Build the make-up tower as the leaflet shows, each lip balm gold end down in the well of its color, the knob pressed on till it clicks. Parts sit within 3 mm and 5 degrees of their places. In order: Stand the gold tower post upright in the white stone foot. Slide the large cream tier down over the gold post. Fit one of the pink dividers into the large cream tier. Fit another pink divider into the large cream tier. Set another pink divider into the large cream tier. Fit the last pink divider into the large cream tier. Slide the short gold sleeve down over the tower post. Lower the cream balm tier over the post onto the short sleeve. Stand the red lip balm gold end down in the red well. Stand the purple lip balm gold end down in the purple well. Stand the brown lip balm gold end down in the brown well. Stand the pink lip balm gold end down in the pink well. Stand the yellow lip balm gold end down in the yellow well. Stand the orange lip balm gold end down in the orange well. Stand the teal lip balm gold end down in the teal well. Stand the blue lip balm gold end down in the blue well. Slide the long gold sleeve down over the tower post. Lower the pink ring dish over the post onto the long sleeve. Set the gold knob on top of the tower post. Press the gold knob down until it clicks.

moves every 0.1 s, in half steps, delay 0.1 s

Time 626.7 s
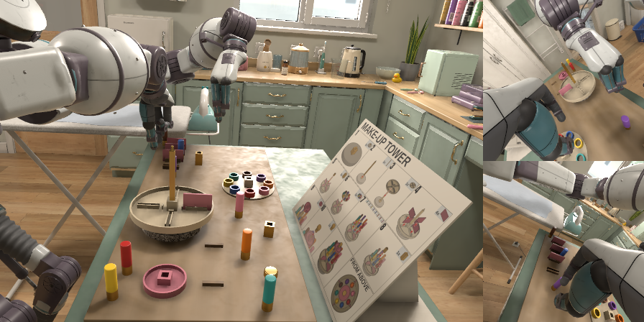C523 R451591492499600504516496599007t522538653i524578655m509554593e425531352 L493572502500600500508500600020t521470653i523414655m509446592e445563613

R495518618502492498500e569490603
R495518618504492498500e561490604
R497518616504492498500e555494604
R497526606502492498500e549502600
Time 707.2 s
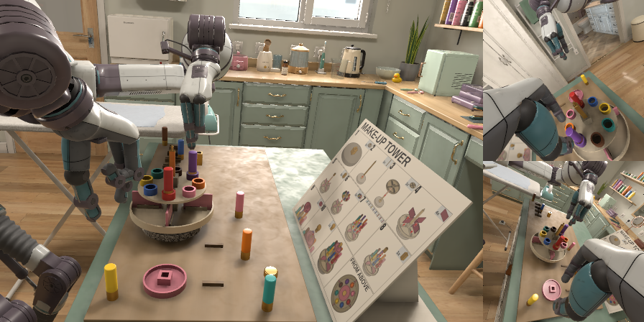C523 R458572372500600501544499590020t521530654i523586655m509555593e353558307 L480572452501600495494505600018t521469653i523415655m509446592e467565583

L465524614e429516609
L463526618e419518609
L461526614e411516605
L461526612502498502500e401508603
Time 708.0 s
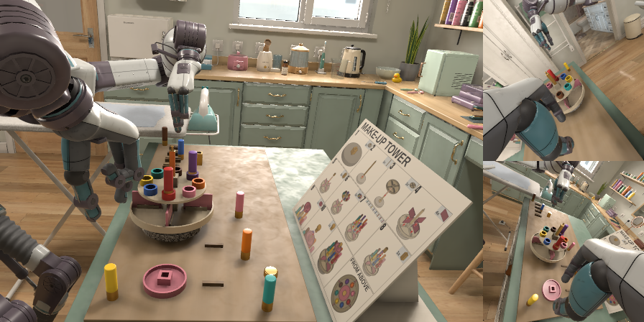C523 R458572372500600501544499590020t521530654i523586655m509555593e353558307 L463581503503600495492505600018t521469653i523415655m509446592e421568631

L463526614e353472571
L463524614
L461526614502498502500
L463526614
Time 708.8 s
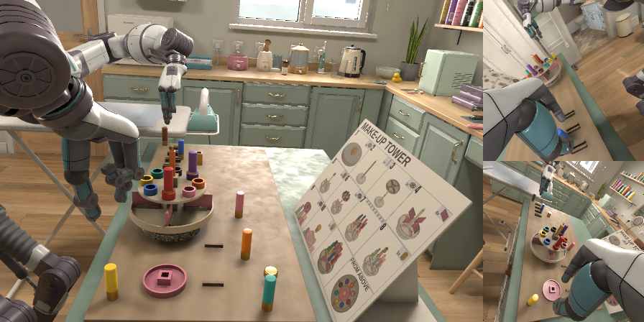C523 R458572372500600501544499590020t521530654i523586655m509555593e353558307 L447592549502600496490504599018t521469653i523415655m509446592e363554647

L475528576
L486530546
L496522520
hold
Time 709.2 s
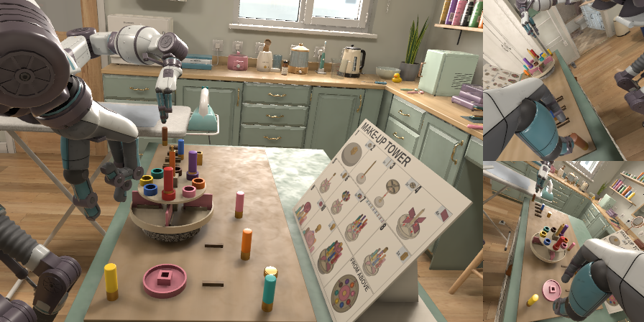C523 R458572372500600501544499590020t521530654i523586655m509555593e353558307 L441598567501600496489504599018t521469653i523415655m509446592e344551646

hold
L500500500500498500500
hold
L500500500500500500500
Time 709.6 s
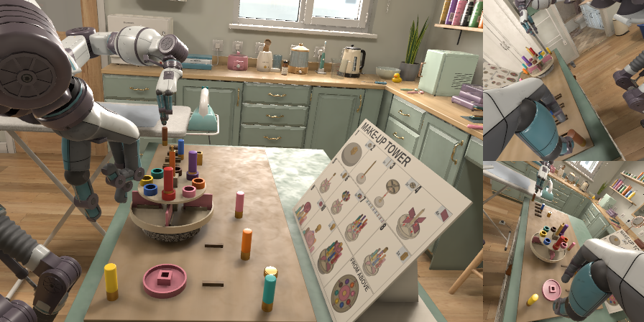C523 R458572372500600501544499590020t521530654i523586655m509555593e353558307 L442599567501600496488504599018t521469653i523415655m509446592e344551646

L500502500
L500520500
L500538500i500501500
L500544500t500497500i500505500
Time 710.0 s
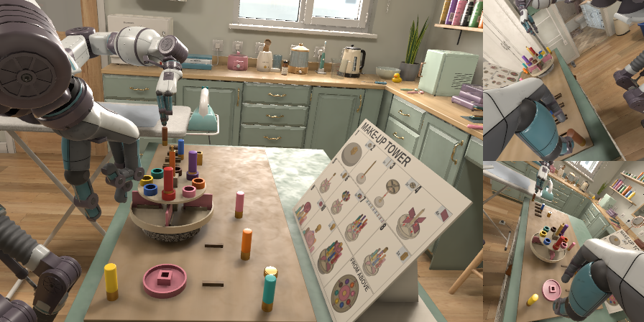C523 R458572372500600501544499590020t521530654i523586655m509555593e353558307 L442600567501600496488504599018t521469653i523415655m509446592e344551646

L502540502
L500524500t500497500i500505500
L500508500t500497500i501505500
Li501505500
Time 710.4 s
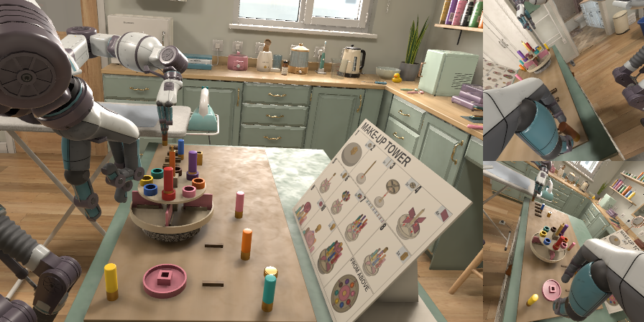C523 R458572372500600500544499590020t521530654i523586655m509555593e353558307 L442609567501600496488504599013t522466653i523420655m509446592e344551646

Lt500497500i501505500
Lt500497500i501505500
Li500505500
Lt500501500i500501499
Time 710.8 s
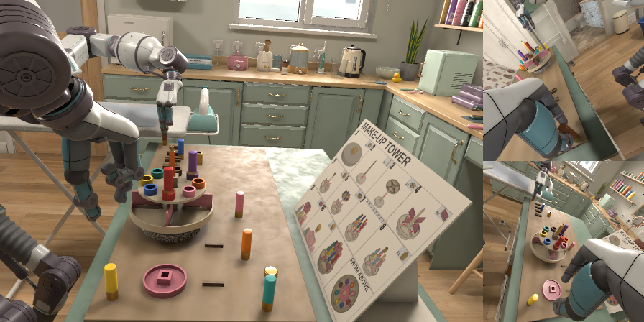C523 R458572372500600500544499590020t521530654i523586655m509555593e353558307 L442609567501600496488504599007t522463653i524426655m509445592e344551646

Lt500497499i500504498m500500499
Lt500492498i501507497m500501496
L500498500t501489498i501509498
L500484500m500500496
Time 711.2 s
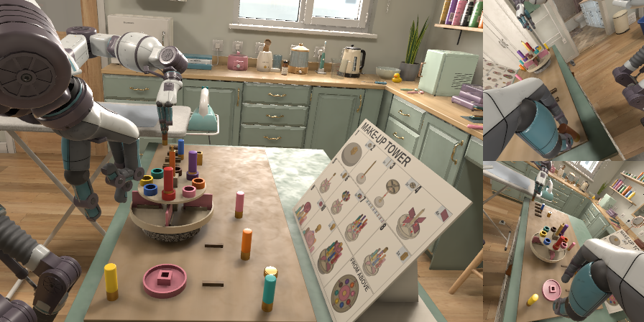C523 R458572372500600500544499590020t521530654i523586655m509555593e353558307 L442609567501600496488504599006t521463653i524427654m509446590e344551646

L500470500m500500496
L500466500i502510497m500500496
L500470500m500500496e500508502
L500484500
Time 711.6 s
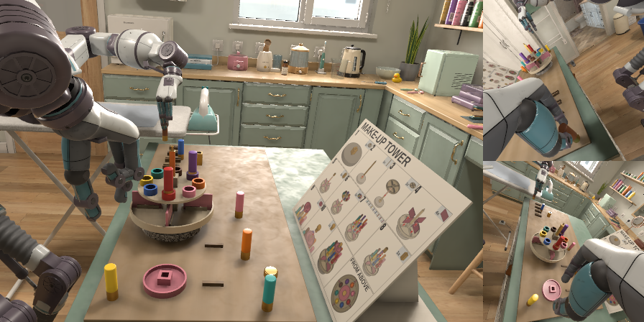C523 R458572372500600501544499590020t521530654i523586655m509555593e353558307 L442602567501600496488504599005t521462653i524427655m509446585e344551646

Lm500500496
L500500500
Lm500500496
hold
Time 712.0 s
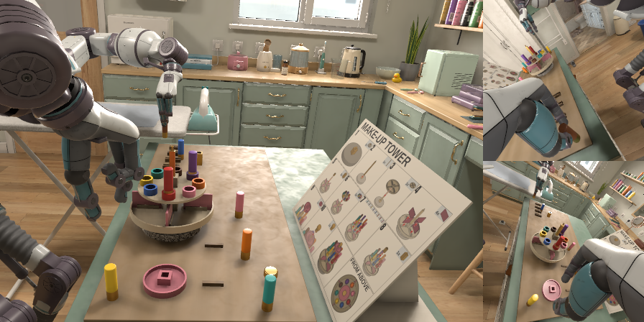C523 R458572372500600500544499590020t521530654i523586655m509555593e353558307 L442601567501600496488504599005t521462653i525427655m509446581e344551646

Lm500499498
hold
hold
L502474492500498500500
L506450478
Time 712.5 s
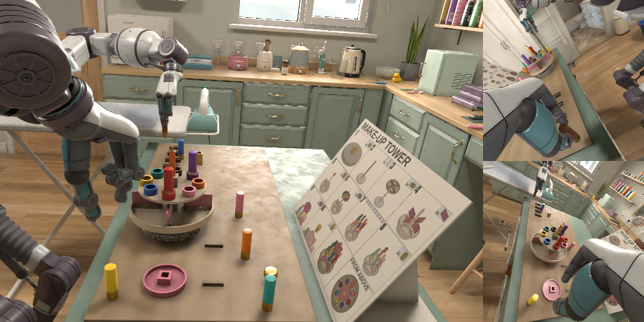C523 R458572372500600500544499590020t521530654i523586655m509555593e353558307 L442601567501600496488504599006t521462653i525427655m509445579e344551646

L514452444500496500500
L523464410500492500500
L529474392500492502500t502490497i501509497m500499500
L529478386500492500500
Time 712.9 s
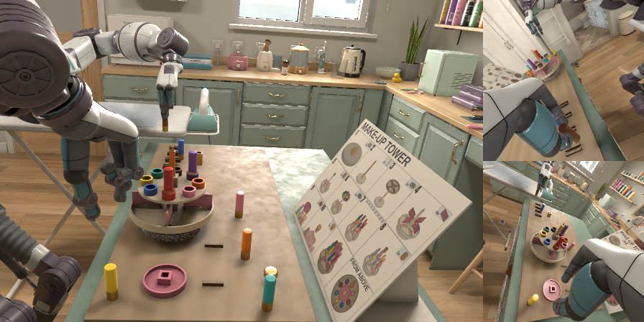C523 R458572372500600500544500590020t521530654i523586655m509555593e353558307 L445591556501600497485503599006t521462653i525427655m509445579e354552647

L529480386500490500500
L527478386498490500500
L529478386498490498500
L529478384498490498500
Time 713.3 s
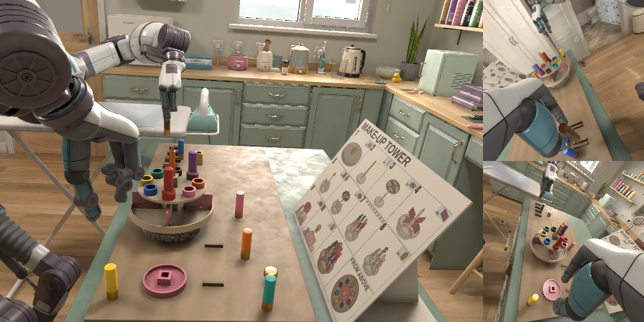C523 R458572372500600500544500590020t521530654i523586655m509555593e353558307 L452586528500600498477502597006t521462653i524427655m509444579e391561644

L529478384500492500500e666546439
L529478384500492500500e661532425
R500500500500500500500 L529478384500490498500e649524417
L527478386500490498500e639516405
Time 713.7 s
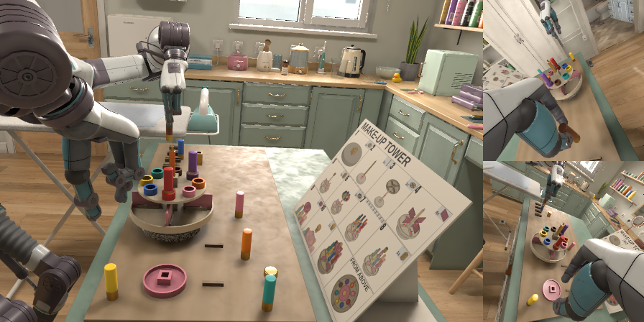C523 R458572372500600500544500590020t521530654i523586655m509555593e353558307 L458581503500600498470502595006t521462653i524427655m509444579e427569628

L529478386498490498500e625504399
L529480386498490498500
L529478386500492498500
L529478386500492498500
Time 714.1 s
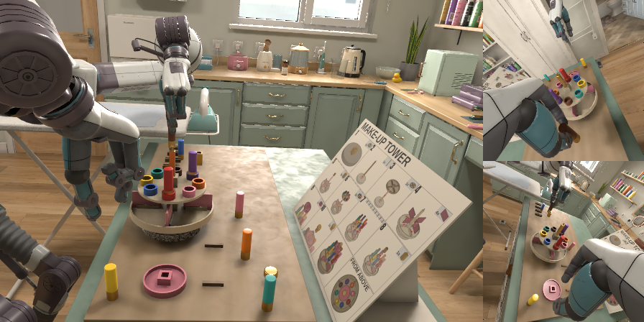C523 R458572372500600500544500590020t521530654i523586655m509555593e353558307 L465576478500600498463502593006t521462653i524427655m509444579e453569604

L527480392500490498500
L523484404500492498500e559478408
L516502436500494498500
L510518468
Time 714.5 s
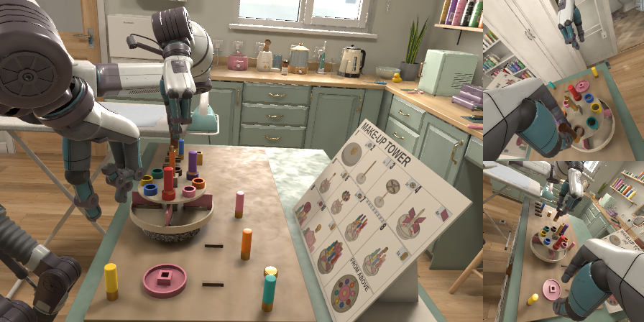C523 R458572372500600500544500590020t521530654i523586655m509555593e353558307 L470572456500600499458501591006t521462653i524427655m509444579e466565584

L504524490
L502518500498500500500
L502512502498500500500
hold
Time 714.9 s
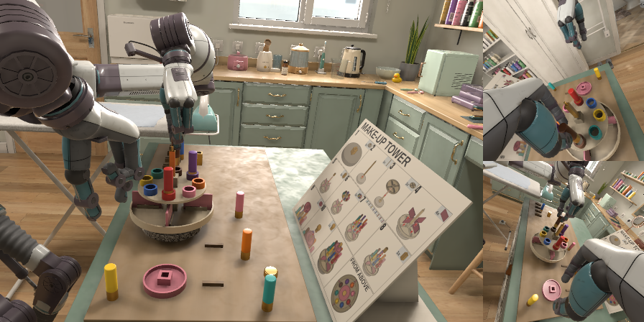C523 R458572373500600500544500590020t521530654i523586655m509555593e353558307 L471576453501600499457502590006t521462653i524427655m509444579e467567583

hold
Lt503491498
hold
hold
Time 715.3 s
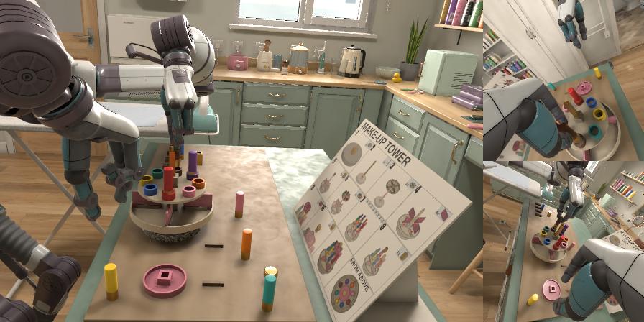C523 R458572372500600500544500590020t521530654i523586655m509555593e353558307 L471577453501600498457502590006t522462653i524427655m509444579e467567583

hold
hold
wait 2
L500502502
L500510502
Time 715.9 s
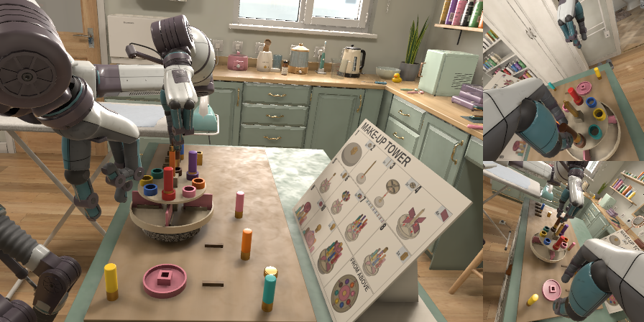C523 R458572372500600500544500590020t521530654i523586655m509555593e353558307 L471577454501600498457502590006t522462653i524427655m509444579e466568584

L500518500t501493498i501507498
L500524500t500498499i500502499
L500526500498500498500t500501500i500499500
L500518502
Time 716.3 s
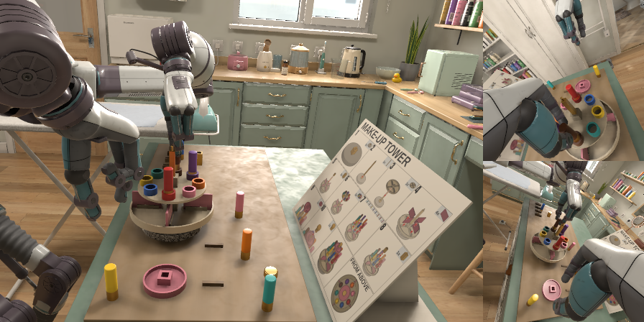C523 R458572372500600500544500590020t521530654i523586655m509555593e353558307 L471582454501600498457503590008t522463653i524426655m509444579e466570585

Lt500501500i500499500
Li500499500
Lt500503500i499497500
Lt500507500i499491500m500501503
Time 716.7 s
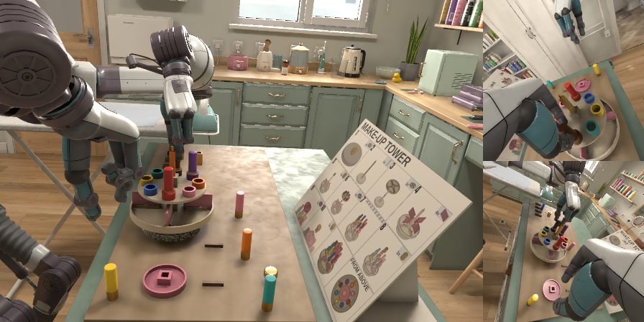C523 R458572372500600500544500590020t521530654i523586655m509555593e353558307 L471583454502600497457503590010t522465653i524425655m509444579e465571585

Li499491500m500501504
Lt500504500i499493500m500501509
Lt499500500
Lm500500508
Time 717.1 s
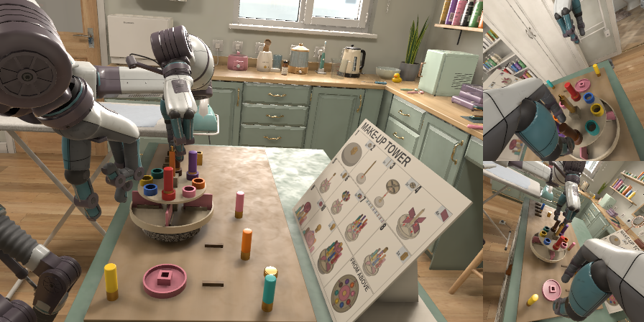C523 R458572372500600500544500590020t521530654i523586655m509555593e353558307 L471583454502600497457503590020t522470653i523416655m509445585e465571585

Lm499499504
L500496500m500500503
L500476500m500500502
L502456498
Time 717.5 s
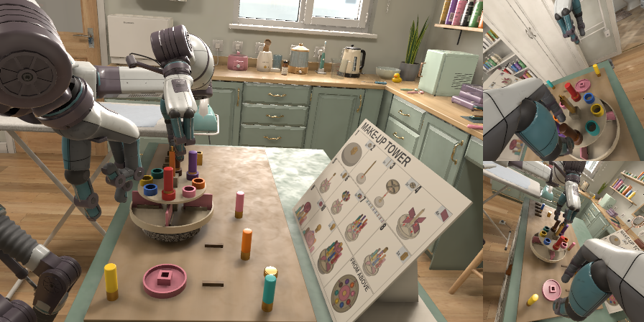C523 R458572372500600500544500590020t521530654i523586655m509555593e353558307 L471581454502600497457503590019t521470653i523415655m509445591e466570585

L510450498m500500502
L526460498
L558502498500504500500e500502502
L588546499
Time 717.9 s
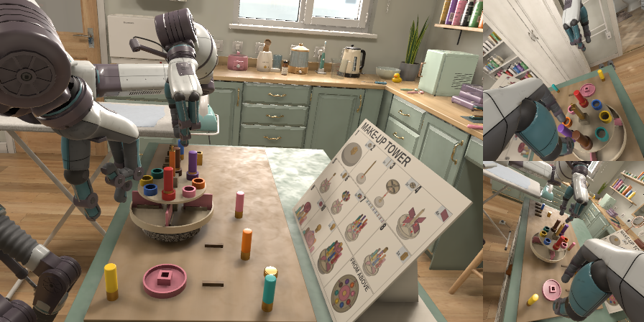C523 R458572372500600500544500590020t521530654i523586655m509555593e353558307 L477574453502600497458503591019t521470653i523415655m509445593e467567583

L604568499498504500500
L604570497498506500500
L600570497
L592566497498504498500e500532494
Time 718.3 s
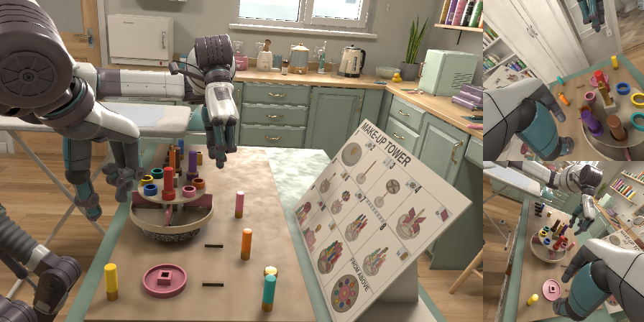C523 R458572372500600500544500590020t521530654i523586655m509555593e353558307 L500588453500600497461503592019t521469653i523415655m509445593e467577582

L568558499
L540548500
L516528500
L504508498
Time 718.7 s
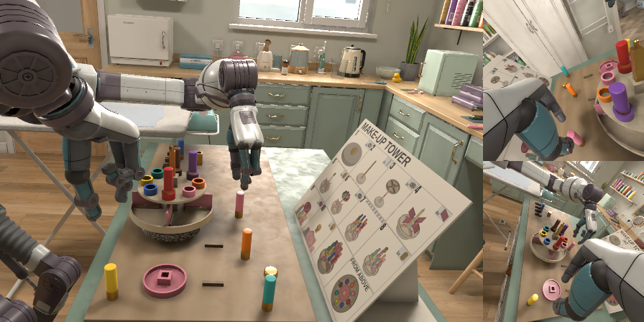C523 R458572372500600500544500590020t521530654i523586655m509555593e353558307 L510599453501600496462504593019t521469653i523415655m509445593e467581581

hold
hold
hold
hold
L502520500500502500500
